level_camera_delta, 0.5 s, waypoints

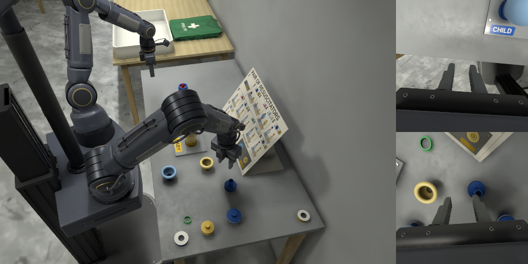R 101 908 707, 4 100 6, 78 0 -62, 38. L -236 807 1192, 0 100 0, 21 0 -98, 27. Base. Camera 1749, -1 72 70, 100 1 0

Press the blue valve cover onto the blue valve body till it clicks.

R524544464493511505500 L500500500500500500500 B500500500
